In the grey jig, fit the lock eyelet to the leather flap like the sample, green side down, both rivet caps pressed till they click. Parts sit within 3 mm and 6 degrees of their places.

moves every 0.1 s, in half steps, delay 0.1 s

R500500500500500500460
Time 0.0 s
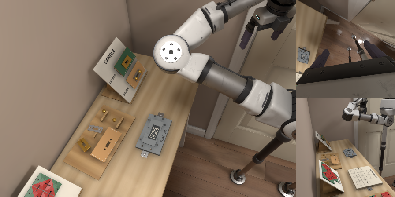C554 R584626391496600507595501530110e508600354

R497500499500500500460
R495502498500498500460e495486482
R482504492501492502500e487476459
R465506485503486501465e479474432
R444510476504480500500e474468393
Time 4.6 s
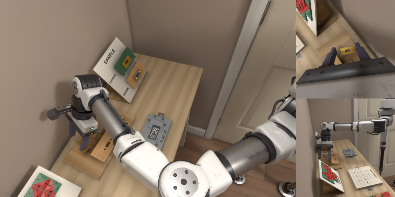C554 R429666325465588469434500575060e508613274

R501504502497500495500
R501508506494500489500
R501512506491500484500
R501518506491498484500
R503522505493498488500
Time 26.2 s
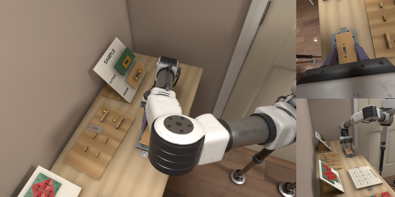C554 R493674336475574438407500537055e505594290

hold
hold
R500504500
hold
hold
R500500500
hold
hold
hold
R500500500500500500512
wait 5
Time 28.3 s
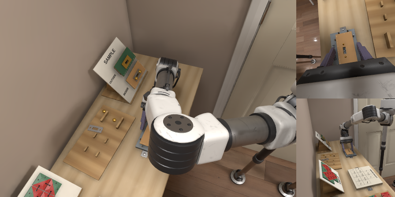C554 R493674336475574438407500537067e505593290

R494482501500504500500e509470504
R483478502500512500500e511474499
R472478504500520500469
R463482507500528500500
R455486506500534500500
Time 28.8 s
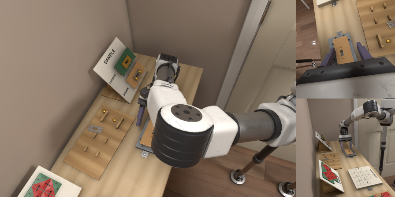C554 R488669337469574441411500546067e508586291

R449490507500536500500
R447492508500538500500e507510471
R447492508498538501500e505518463
R447494508500538500500e508516464
R447496508500538500500e509524459
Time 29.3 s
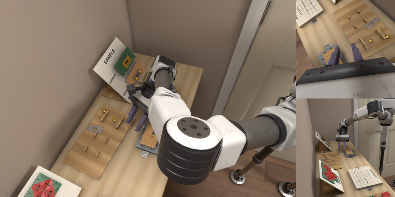C554 R474667339451574454432500573036e510586284

R447496508501538502500e512520459
R447498508501540502500e513526457
R447496508500540500500e514532454
R449498507500538500500e515524460
R447498508500538500500
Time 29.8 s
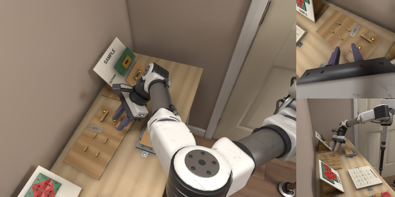C554 R460666341438574475462500593036e513593273

R447498508501538502500
R447500508501538502500
R447502508500538500500
R449502507500538500500
R449504507500538500500
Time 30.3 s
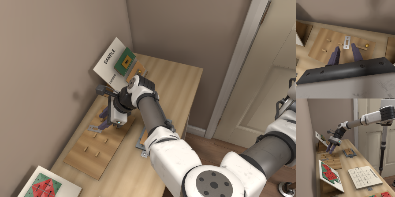C554 R447666343433574496493500600036e517595265

R454506507500536500500
R460510506500530500500
R470514503500522500500
R481516503501514502500
R490514503501508502500
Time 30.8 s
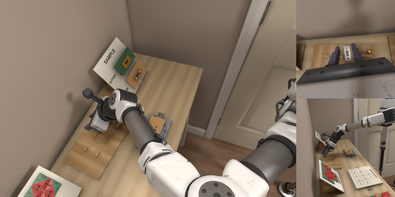C554 R435669345435574516524500597036e519598262

R496510500
R500504500
hold
hold
R500500500
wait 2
R502502499
R504506498
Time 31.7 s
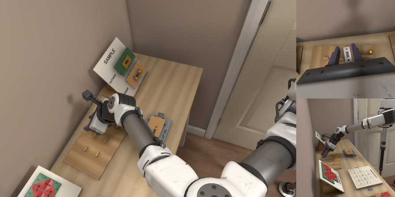C554 R435670345435573518526500597036e518600261

R505512497
R506518499499500498500
R504522500
R502524499
R502520499
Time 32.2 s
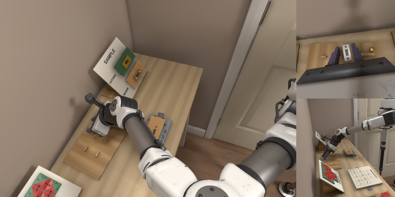C554 R436675345435574518526500597036e518602261

R500514500
R500508500
hold
R500504500
R500504500500500500482
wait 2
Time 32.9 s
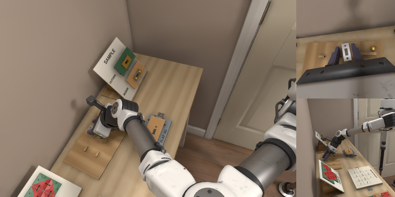C554 R436677345435574518526500597036e518604261

hold
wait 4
R499502498
R499500498
R501492497
R504482498500498500500
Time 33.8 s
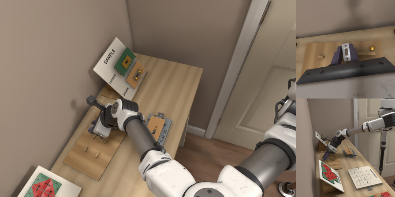C554 R436677345435574518526500596023e518604261

R511474499500492500500e504476503
R519472497500486500500
R530474497500478500500
R539478492500470500500
R546484493500464500500
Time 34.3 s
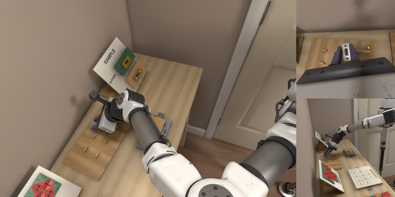C554 R441671344433574509513499599023e519599261

R550488491500462500500
R552490490500462500500
R553492489500460500500
R554492491498460501500
R553492492498460501500e480492531
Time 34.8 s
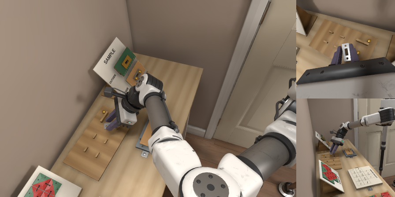C554 R455667341434574486478499598023e516597265

R553494492499462498500e481492533
R553496492499462498500e481496533
R552496490500460500500
R553496492500460500500
R553498492499462498500e484494534
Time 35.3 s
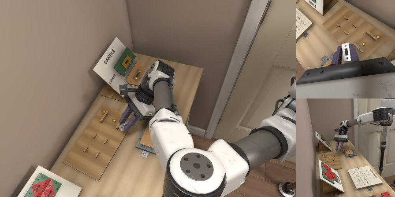C554 R469666338444574463445500583023e511597273

R553498492499462498500e488476541
R552498490500460500500e491470539
R552500490500460500500e494468535
R552502490499462498500e494478531
R550504491499464498500e495482525
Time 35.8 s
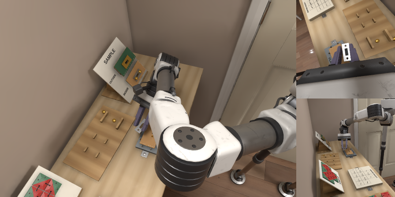C554 R483665336461573445419500558023e509591283

R545510494500468500500e496484527
R536514494500474500500e496490518
R523514497502482499500
R512516498502490499500
R504512500
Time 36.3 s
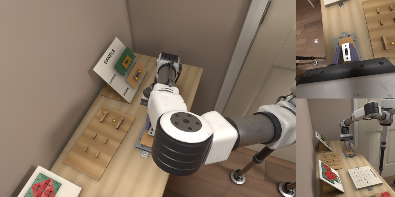C554 R493668334475574437407501537023e507589288

R500506500
hold
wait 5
R500502500500498500500
R499504498
R499506498500496500500
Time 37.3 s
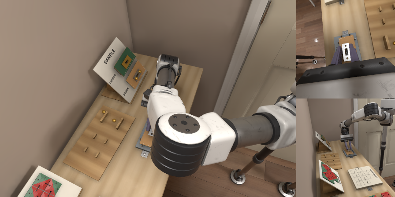C554 R493670334476574437407501536023e507590288

R500506500
R500508500
R500510500
R500510500
R500510500
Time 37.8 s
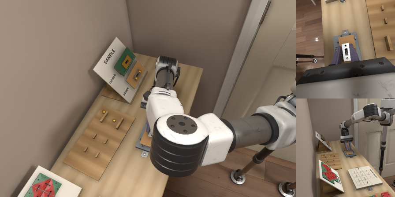C554 R493672334477574436406501535023e506592288

R500508500
hold
R500502500
hold
hold
hold
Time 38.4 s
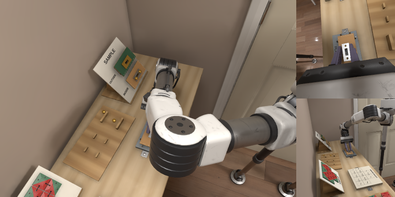C554 R493673334477574437406501535023e506593289

R500500500500500500512
hold
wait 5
R500498500
R500492500
R498486501500502500500
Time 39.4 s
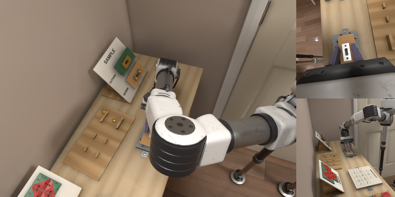C554 R493673334477574437406501535035e506593289

R493482504500506500500
R488478507500514500500
R480480509500522500491
R471484514500528500500e509480495
R464490517500532500500e508482498
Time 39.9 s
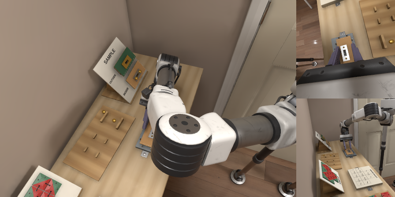C554 R491669335471574439410501544035e507589288

R462492518500536500500e509484491
R461494517500538500500e509486488
R462496518500538500500e510488485
R460498519500538500500e506504478
R460498519500538500500e503524464
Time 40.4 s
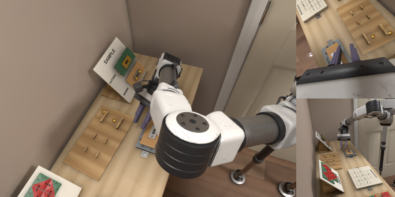C554 R480667340453574452429501571026e510585286

R461498517502538499500e508522464
R462498518502538499500e509526461
R462498518501538502500e509530461
R461500517501538502500e511518466
R461502517500538500500e514504472
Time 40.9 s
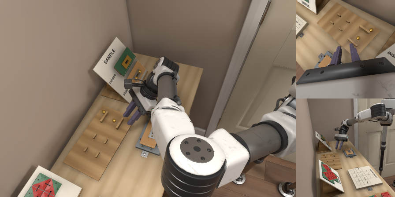C554 R470666345440575472458500591026e511592276

R462502518500538500500
R462502518500538500500
R461504517500538500500
R466508516502534499500
R471512514502528499500
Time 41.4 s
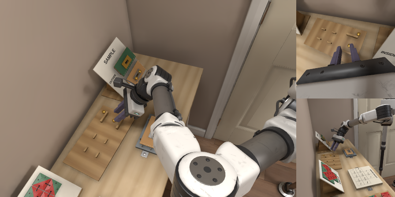C554 R459667350434575495492501600026e515593269

R480514509500520500500
R489516506500512500500
R495514503501506502500
R496508502
R500504500
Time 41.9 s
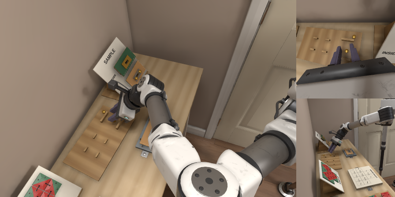C554 R455670352434575506509500600026e516596266

hold
hold
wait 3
R498502501
R498504501499500498500
R499510498
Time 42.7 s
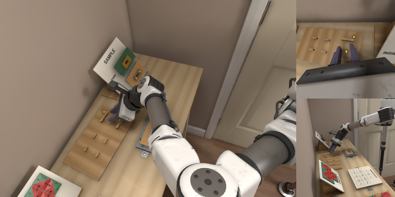C554 R454671352434574506509500600026e516597266

R499514498
R499518498
R500518500
R500514500
R500510500
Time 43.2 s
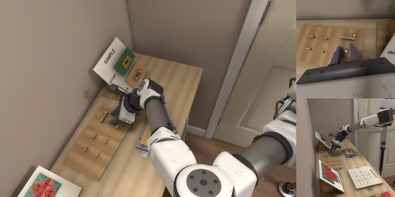C554 R454675352434575506509500600026e515599267

R500506500
R500504500
hold
R500500500500500500474
hold
hold
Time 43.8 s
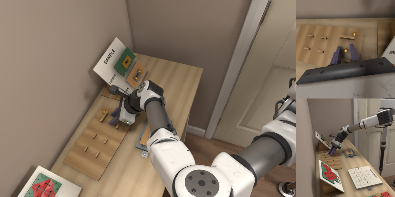C554 R454676352434575506509500600026e514600267

hold
hold
hold
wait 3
R502496499
R502490499
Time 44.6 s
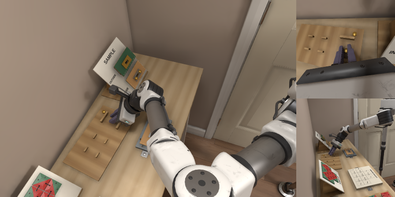C554 R454676352434575506509500600013e514600267

R504482498500498500500
R511476494500494500500
R519472489500490500500
R535472481500482500500
R551476472500476500500e511472496
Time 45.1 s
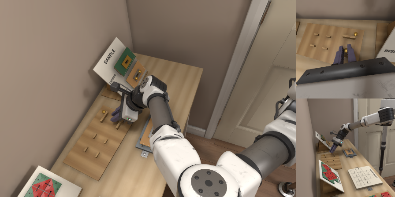C554 R458671350434575502503500600013e516597266

R562482467500470500500
R569484463500468500500
R569488460500466500500
R569492460500464500500
R570496462500464500500
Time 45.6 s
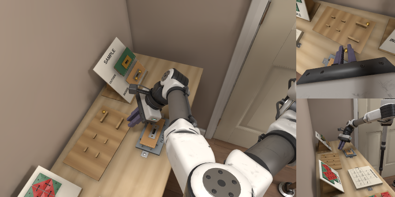C554 R475666340436575484475499597013e518592265

R567500464499468498500e497494511
R556506469499472498500
R544512476500478500500
R527516483500486500500
R515516490497492499500
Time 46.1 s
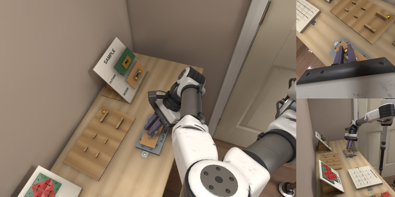C554 R490667332442575468452500588013e518592266

R505512497
hold
R500502500
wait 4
R500500500502500499500
hold
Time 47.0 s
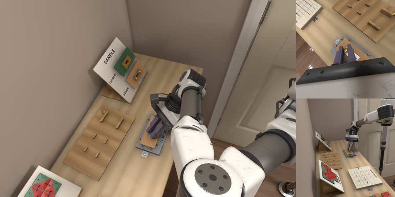C554 R491669331443575466450501587013e516593267

R500504500
R498506501
R497508499
R499510498
R500510500
